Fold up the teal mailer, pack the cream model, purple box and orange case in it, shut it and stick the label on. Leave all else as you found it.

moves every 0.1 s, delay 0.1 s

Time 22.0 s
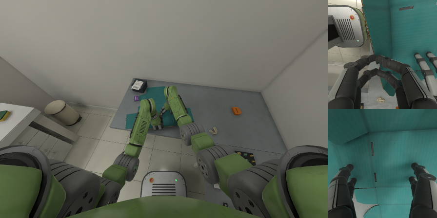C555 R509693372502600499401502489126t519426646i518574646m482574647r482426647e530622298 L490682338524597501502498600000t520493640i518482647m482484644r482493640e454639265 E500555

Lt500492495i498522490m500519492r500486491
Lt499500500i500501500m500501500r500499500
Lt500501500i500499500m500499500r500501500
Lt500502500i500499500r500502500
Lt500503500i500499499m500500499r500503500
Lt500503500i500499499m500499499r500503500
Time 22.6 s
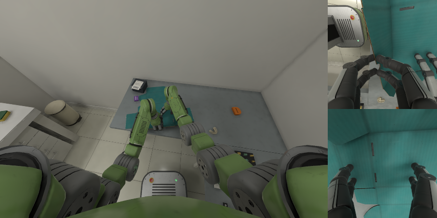C555 R509693372501600499401501489126t519426646i518574646m482574647r482426647e530622298 L490682338524597501502499600000t520494640i518479648m482481645r482494640e454639265 E500555

Lt499519504i500493499m500492501r500517504
Lt499527506i500486499m500485502r500529506
Lt499529506i500484500m500480502r500531506
Lt499519503i500490500m500486501r500522503
Lt500510501i500497500m500494500
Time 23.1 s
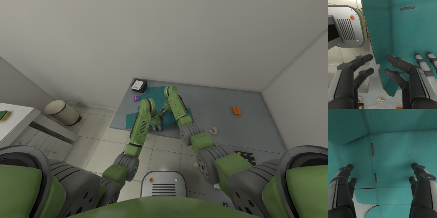C555 R509693372501600499401501489126t519426646i518574646m482574647r482426647e530622298 L490682338524597501502499600036t519520645i518467646m482469647r482518645e454639265 E500555

Li500502500m500500499r500505500
Lt500502500i500504500m500503500
Li500505500m500504500
Lm500504500
Li500503500m500504500
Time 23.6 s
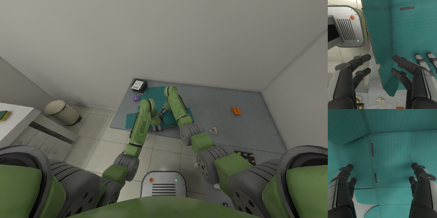C555 R509693372501600499401501489126t519426646i518574646m482574647r482426647e530622298 L490682338524597501502499600048t519530647i518467647m482465646r482530646e454639265 E500555

R503497496501504498500 Lm500504500
R508492493501511494500
R510490490500516491500 L496499499
R509492489500518489500 L488499499
R505497490500517490500 L483500499501499500500
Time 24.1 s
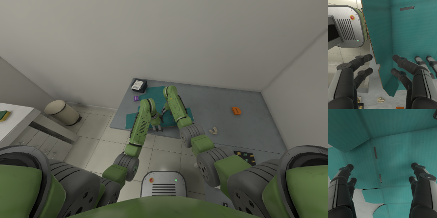C555 R512690369509600499400509503126t519426646i518574646m482574647r482426647e530623296 L489682338523597501502499600045t518530647i518469647m482469646r482530646e454639265 E500555

R500503492499514492500 L483502499503497501500
R498508494499510495500 L486503500506495502500
R499511496500505498500 L489505501508493503500
R500510497500502500500 L491505501509492503500
L492505501510491503500
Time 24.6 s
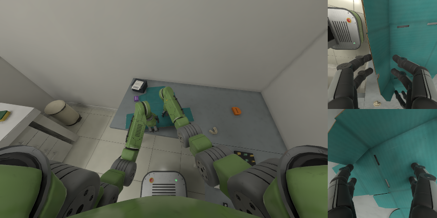C555 R513692366519598496405519524126t519426646i518574646m482574647r482426647e527623297 L481683339521597510496491600045t518530647i518469647m482470646r482530646e452641260 E500555

L493502505508493502500
R501508497499500497500 L495496509506497501500
L497491512
L498491514502500501500
L498492515
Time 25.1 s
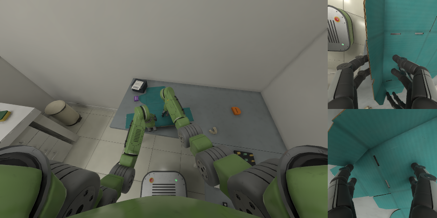C555 R513692367516599496405517525126t519426646i518574646m482574647r482426647e528623297 L478682344516596523487479597045t518530647i518469647m482468647r482530646e451642258 E500555

L498492515501500500500
Rm500499500 L498494512m500502500
L499497506
Ri500500501
R501507497 Li500503499
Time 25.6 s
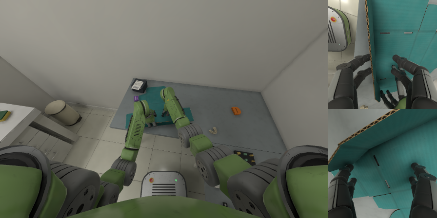C555 R513692367516599496405517525126t519426646i518574646m482574646r482426647e528623297 L477680349516596524487478597047t518530647i518468647m482468647r482530646e452641261 E500555

Lm500503499
L500499502
R500507496499502496500 L499499506i500503499m500503499
L499499509500500499500i500504500m500503500
L499499509499500499500
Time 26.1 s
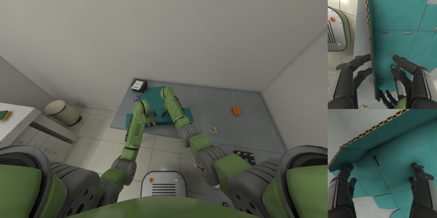C555 R513692367516599496405517526126t519426646i518574647m482574646r482426647e528623298 L477680350516596524487477597046t518530647i518468646m482469646r482530646e452641263 E500555

R501507497 L499500509497500499500i500504500
R501507497499499495500 L499501510496500499500
R501507499499497495500i500501499 L499501509496500499500
R502508500499495496500 L499501508497500500500i500505499
R502508500499494496500 L499501508497500500500
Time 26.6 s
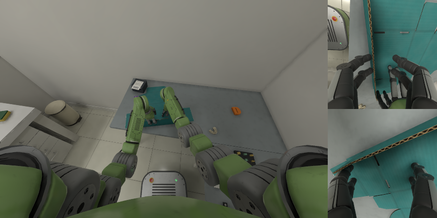C555 R513692367517599496405517524126t519426646i518575647m482574646r482426647e528623298 L476680354518596520487482598046t518530647i518468647m482470647r482530646e452639269 E500555

R502507500499493496500i500499500m500501500 L500502508496500500500
R502507502499490496500i500498501 L500503509496500499500i500506499
R502508504498486496500i500497501 L499504510496500499500
R502508505498483497500i500496502m500501500 L499505511495500499500i500507499
R502509506498482497500i500496502 L499507513495500500500m500502499
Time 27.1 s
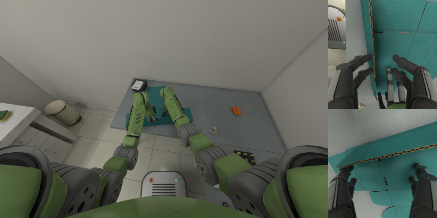C555 R514692371518598501402518507126t519426646i518576646m482573647r482426647e528622299 L476681359519598512487491599047t518530647i518468647m482470647r482530646e453636279 E500555

R501509505498483496500i500496502 L499508513496500500500
R500509504498485495500 L499508511497500499500i500508499
R500507502499490496500i500495502m500502500 L499506508m500499500
R500508499499495496500i500495502m500503499 Li500508499
Ri500495502
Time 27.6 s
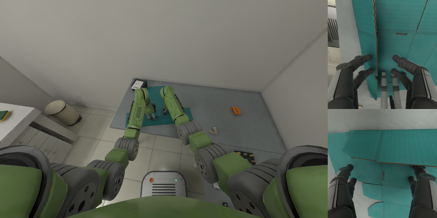C555 R513692375517598505403518484126t519426646i518575646m482572647r482426647e527621300 L475684363520598505487497599046t518530647i518468646m482471646r482530646e453633284 E500555

R501508496m500504498
Rm500505498
Ri500495501 L500501496t500495500i500502500m500504500r500496500
L500500488500500499500i500501500
Ri500494502m500506498 L501499482499501499500t500495500i500499500r500496500
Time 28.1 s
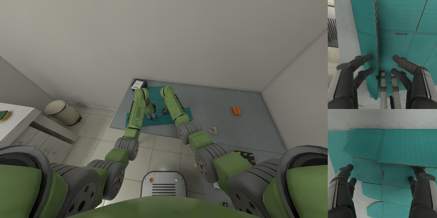C555 R513692375517598505403518483126t519426646i518575646m482572647r482426647e527621300 L475684362520598506487497599042t518528647i518470646m482472646r482528646e453634282 E500555

L501500479499501498500t500495500m500504500r500496500
Rm500506498 L501499479499501498500t500495500m500499500r500496500
L501499479t500495500r500496500
Rm500507497 L501499479498501499500t500495500r500496500
L502499479498500498500t500495500r500496500
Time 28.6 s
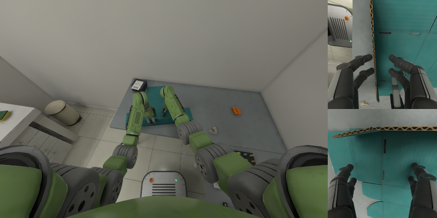C555 R513692375517598505403518483126t519426646i518574646m482572647r482426647e527621300 L476683353522597505489498599036t518521647i518469646m482473646r482523646e452637275 E500555

L501499484499500498500t500495500m500499500r500496500
Rm500505498 Lt500495500r500496500
Rm500498501 L500500498t500495500r500496500
Rm500496502 Lt500495500r500496500
Rm500495502 Lt500495500r500496500
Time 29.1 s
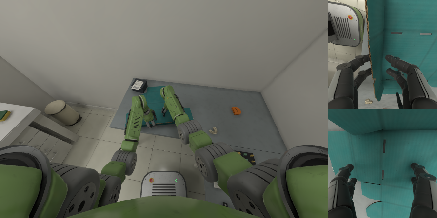C555 R513692375517598504403518483126t519426646i518573647m482579645r482426647e527620300 L477683347524597503489499599028t518513647i518469646m482471646r482518646e452638270 E500555

Ri500497502 Lt500495500r500496500
Lt500495500r500496500
Lt500495500r500496500
Lt500497500r500496500
Lr500496500
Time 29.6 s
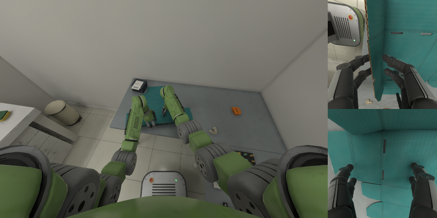C555 R513692375517598504403518483126t519426646i518573647m482575647r482426647e527620300 L477683347524597503489500599021t518506647i518469646m482471646r482512646e452638270 E500555

Ri500497501 Lr500496500
Lr500496500
Ri500498501 Lr500496500
Lt500496498i500506499m500506499r500495498
Ri500498501 Lt500486493i500521494m500521494r500483490
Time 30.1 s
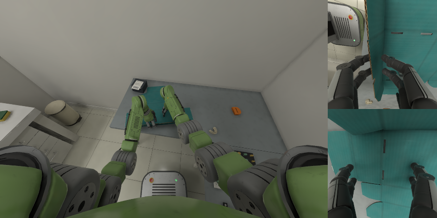C555 R513692375517598504403518483126t519426646i518573647m482575647r482426647e527620300 L477683347524597503489500599019t518504647i518469646m482471646r482506646e452638270 E500555

Lt500477486i500536486m500535486r500470480
Lt500476483i500539481m500539480r500468475
Li500530485m500534482r500477483
Ri500498500 Li500529485
Lm500533482
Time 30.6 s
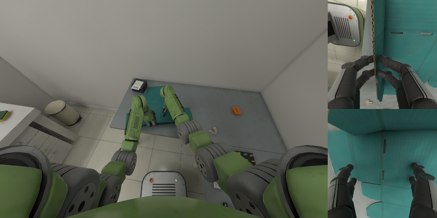C555 R513692375517598504403518483126t519426646i518573647m482575647r482426647e527620300 L477683347524597503489500599000t518496642i518483643m482481644r482494639e452638270 E500555

hold
Ri500499501
Rm500499500
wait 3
R501497496
R503487497
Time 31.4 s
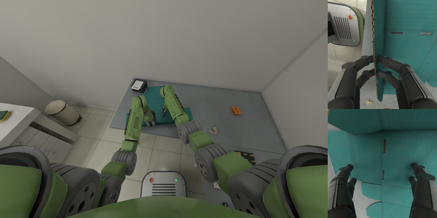C555 R513692375517598503403518483126t519426646i518574647m482574646r482426647e527620300 L477683347524597503489499599000t518496642i518483643m482482644r482494640e452638270 E500555

R509480499501500498500
R519481498i500501500
R531488495500501500500 L503500497500501500500
R540494492500503500500i500501499 L506500496
R545498489500504500500 L507500495500501501500
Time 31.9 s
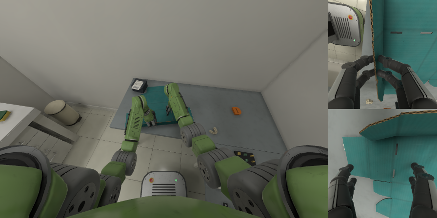C555 R523685373519598504403519484126t519426646i518574647m482574646r482426647e531622297 L478683346525597503490500599000t518495642i518483643m482482644r482494640e452638269 E500555

R547499488500503500500 L508500495500502501500
R547499488499503500500 L508499495
R546498487499503500500 L508499494499502500500
R546498486500504501500 L508500494499502500500
R546498485500504500500 L509500494500503500500i500531484r500478484
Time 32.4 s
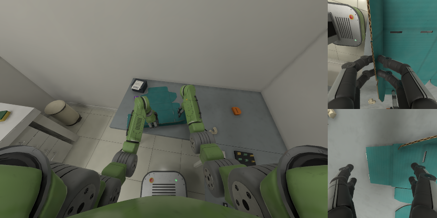C555 R547684367518598502402518490126t519426646i518574646m482574646r482426647e541627289 L481683344524597502493500600000t518495642i518482643m482482644r482494640e452639268 E500555

R546499483500504500500 L509499494
R545499479500504500500 L509500494500502500500
R537499470500503500500 L509500494500502500500
R527500461499503499500 L508500494500503500500
R517500455499503498500 L508499494
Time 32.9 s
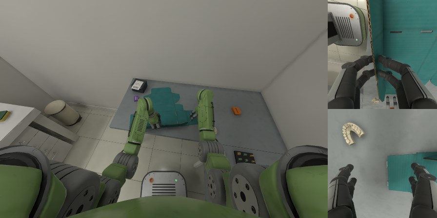C555 R569684355517599502402517496126t519426646i518574646m482574646r482426647e550632280 L486683341524597501496500600000t518495642i518482643m482482644r482494640e453639267 E500555

R511500453 L508499494500502500500
R507501453500502498500 L507500495500502500500
R505501454499502498500 L506500496500502500500
R497502460 L507500496499502500500
R488503468499501500500 L506500496499502500500
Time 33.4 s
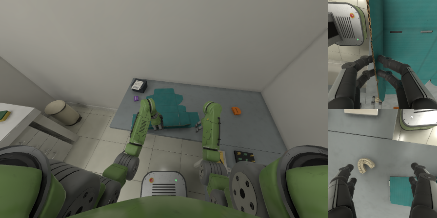C555 R574684332520598501402520500126t519426646i518574646m482574646r482426647e549637259 L490683339524597501500500600000t518495642i518482643m482482644r482494640e454639266 E500555

R479504478
R475503487500501501500
R483502494 L500499499
R493501497
hold
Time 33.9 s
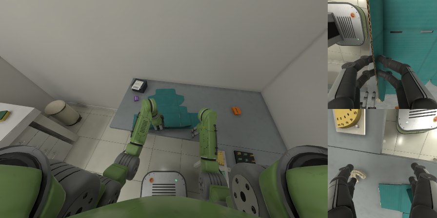C555 R566685324519598501402519501126t519426646i518574646m482574646r482426647e547638248 L492683338525597500501500600000t518495642i518482643m482482644r482494640e455639267 E500555

L500500499
R500499502
R497500513500499501500
R494501524500498502500
R493501531499498503500
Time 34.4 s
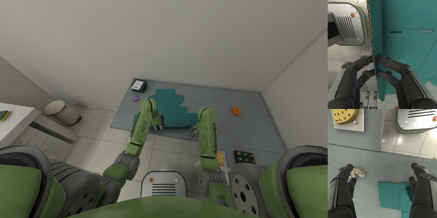C555 R564686329517598500402517500126t519426646i518574646m482574646r482426647e547638254 L491683339525597500501500600000t518495642i518482643m482482644r482494640e455639267 E500555

R492501532500498504500 Lt500481486i500531483r500479485
R490503530500498506500
R487504528500499508500
R482503524501499507500
R477501521501500504500m500501500
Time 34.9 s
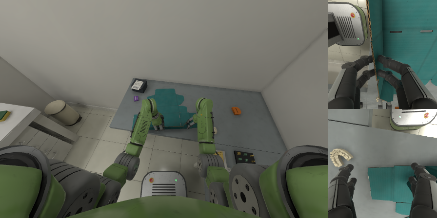C555 R559687343508600499400508497126t519426646i518574646m482573647r482426647e548636266 L491683338525597500501500600000t518495642i518482643m482483644r482495640e455639266 E500555

R474500519501500502500
R472499518
R470499511m500502499
R469499503i500504499
R472499491i500505498
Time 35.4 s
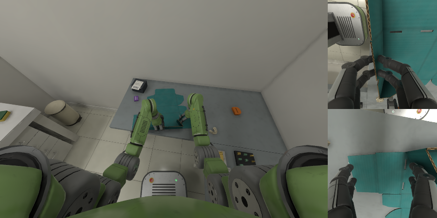C555 R545688352506600500400506497126t519426646i518570648m482574647r482426647e545635275 L491683338525597499501500600000t519495642i518482643m482482644r482495640e455639266 E500555

R478499484i500505498
R498498496i500505498
R518497513
R532498519
R537500515i500501500
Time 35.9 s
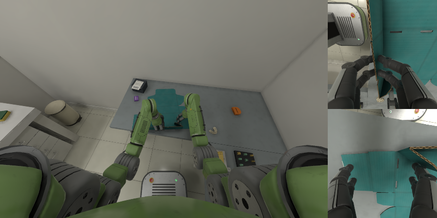C555 R543687353505600500400505497126t519426646i518576646m482574646r482426647e544635275 L492683338525597500501500600000t519495642i518483643m482482644r482495640e455639267 E500555

R539500512i500499501
R536499510i500498501
R522498506
hold
Ri500499500
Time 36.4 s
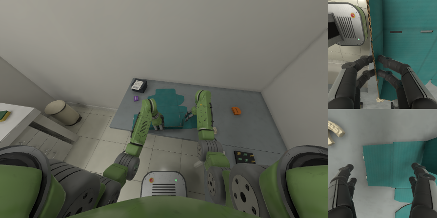C555 R559687358505600500400505497126t519426646i518575646m482574646r482426647e549632281 L491683338524597499501500600000t519495642i518483643m482482644r482495640e454639266 E500555

R499499499
hold
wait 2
R499500499
hold
R499499499
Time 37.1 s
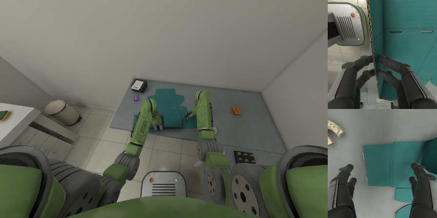C555 R559687358505600500400505497126t519426646i518574646m482574646r482426647e549632281 L491683338525597499501500600000t519495642i518483643m482482644r482495640e455639266 E500555

hold
hold
R511485512502500500500e505490512 L498498499500500499500
R522472526504500500500e509482523 L497496499501500497500
R524472538505500500500e511478533 L497495499501500495500
R521483543504500499500e510477537 L497495499500500495500
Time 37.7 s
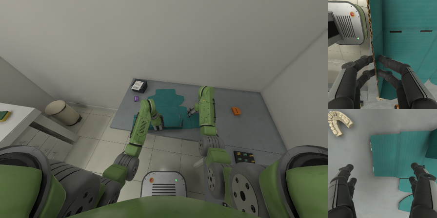C555 R564681366505600504400505497126t519426646i518574646m482574646r482426647e551630286 L491683338527596500501500600000t519495642i518483643m482482644r482495640e454639266 E500555

R517493548504500497500 L496494500500500495500
R513502547503500497500 L496494500500500495500
R506519532503500497500 L497495499500500495500
R498532515 L496495498500500495500
R485530502501500498500 L496494498500500495500
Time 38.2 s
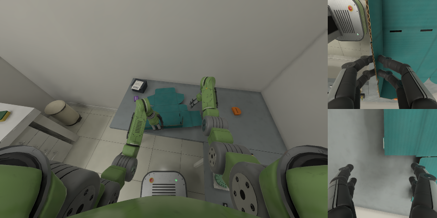C556 R571686386509599508400509498126t519426646i518574646m482574646r482426647e555617305 L489680338536593500501499600000t519495642i518483643m482483644r482495640e452640264 E500555

R476516498500500500500 L497494498500500495500
R475501497499499506500
R480490497499499512500 L499499499500500498500
R483483499500499513500 L500499500t500482487i500532482r500477483
R483483498500499511500i500503499m500501500
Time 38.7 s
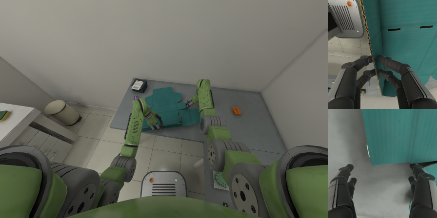C555 R561687387499600507400499497126t519426646i518571648m482573647r482426647e553616306 L489678338540592500501499600000t519495642i518482643m482484644r482496641e452640264 E500555

R482482498i500504499 Lr500475482
R480485498500500502500
R480492498 L501502499500501503500
R482499499500500499500i500502499 L503505499500501506500
R484505498500500497500 L505507499500501507500
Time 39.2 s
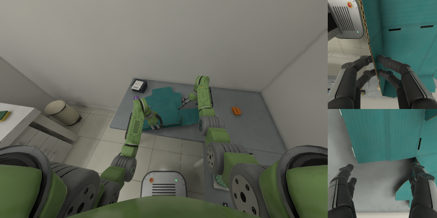C555 R551681386492599507400492496126t519426646i518574647m482574647r482426647e551617305 L489679338537593500501500600000t519495642i518482643m482484644r482497641e452640264 E500555

R484508498500500496500 L506508499500500507500
R485509498500500496500 L506507499500500507500
R485509498500500495500i500504498 L505506499500501507500
R484512498 L503504499500501505500
R481515498
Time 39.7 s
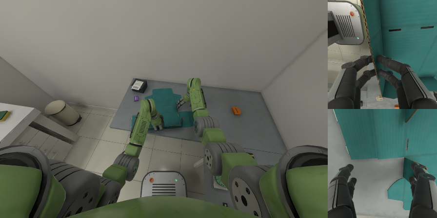C555 R543685386499600507400500496126t519426646i518574646m482574647r482426647e546618305 L491683338525597500500500600000t519495642i518482643m482484644r482497641e454639265 E500555

R483516499
R486516499
R493510499i500501500
R497503499
hold
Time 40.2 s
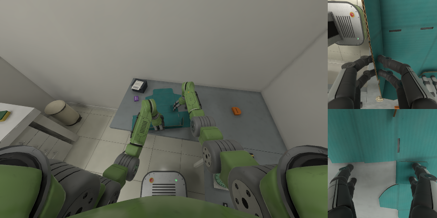C555 R537693386499600506400500496126t519426646i518576646m482574647r482426647e542618305 L492683338525597500500499600000t519495642i518482643m482484644r482496641e455639265 E500555

Ri500499500
Lt499483488m500530483r500475481
hold
R501499499i500499501
hold
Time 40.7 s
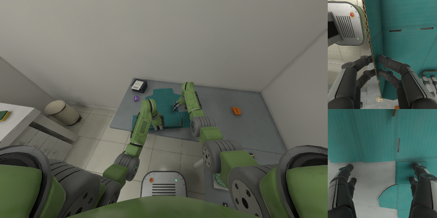C555 R537693386499600507400500496126t519426646i518575646m482574647r482426647e542618305 L492683338525597500500499600000t519495642i518482643m482484644r482496641e455639265 E500555

R501499498i500498501
hold
Ri500498501
Ri500498501
R507492499
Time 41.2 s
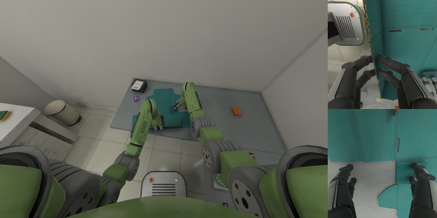C555 R537693386499600507400500496126t519426646i518575647m482574647r482426647e542618305 L492683338525597500501499600000t519495642i518482643m482484644r482496641e455639265 E500555

R518480500 L500500499499501501500
R530472500
R538472500
R542478495i500500499 L499499498
R544486487499501499500i500501499 L498498499500500499500
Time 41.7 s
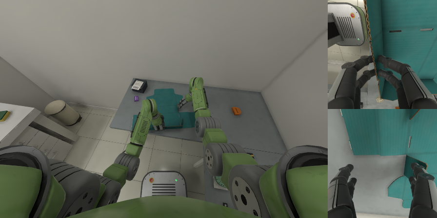C555 R550682386499600507400500496126t519426646i518573647m482574647r482426647e547618304 L492683338524597500501500600000t518495642i518483643m482484644r482496641e455639266 E500555

R545492482498501498500 L498497499500500498500
R546493480498500498500 L498496499500500497500
R546493480498500498500 L498495499500500497500
R545493480498500498500 L498496499500500497500
R545493480498500498500 L497496499500500497500
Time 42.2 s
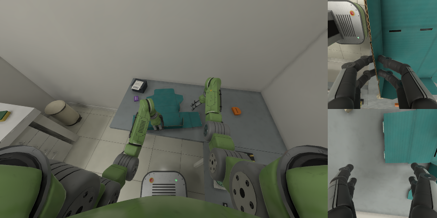C555 R575678377502600505400502497126t519426646i518574646m482574647r482426647e557620299 L491682338528596500501500600000t518495642i518483643m482484644r482496641e454639265 E500555

R546494479498500498500 L497497499500500496500
R541499478498500497500 L498496499500500496500
R534509478498500497500 L498497499500500497500
R522521477498500497500 L497496499500500497500
R509529478499500497500 L497496499500500496500
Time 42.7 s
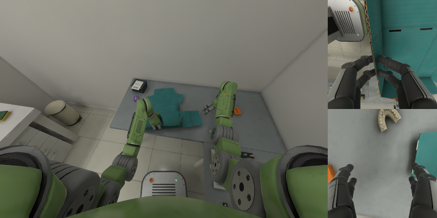C555 R596679366505600501400505496126t519426646i518574646m482574647r482426647e565621294 L490680338533594500501500600000t518495642i518483643m482484644r482496641e453640265 E500555

R493527482499500498500 L497496499500500496500
R479517489499500501500 L497496499500500496500
R475505494499500506500 L497497499
R480496497500501513500
R484488499500501517500 L500501499500500501500
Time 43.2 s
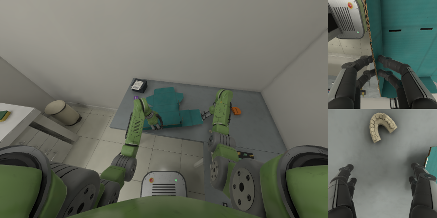C555 R590689360501600500400501496126t519426646i518572647m482574647r482426647e563628288 L489679338538593500501500600000t518495642i518483643m482484644r482496641e452640264 E500555

R482483499500500516500 L504504500500500503500
R479480499500499513500i500505498 L506506500500500505500
R477480498499500508500i500506498 L505506499500500506500
R477479498499500504500i500506498 L504506499501500506500
R476479498500500501500 L504507499500500506500
